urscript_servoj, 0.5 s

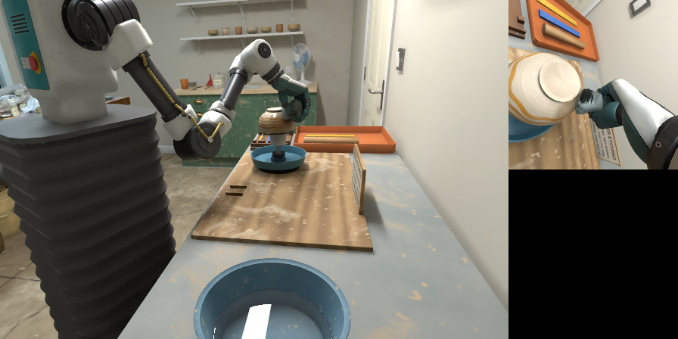R joints 17 17 114 -10 -101 9, 453 -388 194, -11 -29 -95, 94 -34 0, 0, tips 15 47 121, 22 59 125, 4 55 124, -13 51 122, -28 54 109. Torso joints 449. Base. Camera -406 -890 412, 73 58 -36, 60 -80 -5
servoj([0.3050, 0.2925, 1.9934, -0.1754, -1.7547, 0.1540])
rq_move(255)
set_thumb([0.015, 0.047, 0.121])
set_index([0.022, 0.059, 0.125])
set_middle([0.004, 0.055, 0.124])
set_ring([-0.013, 0.051, 0.122])
set_little([-0.028, 0.054, 0.109])
set_torso([0.449])
set_base([0.000, 0.000, 0.0000])

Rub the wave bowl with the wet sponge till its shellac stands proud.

servoj([0.2463, 0.4067, 2.0020, 0.0030, -1.7043, 0.2750])
set_thumb([0.019, 0.065, 0.111])
set_index([0.020, 0.043, 0.119])
set_middle([0.004, 0.048, 0.121])
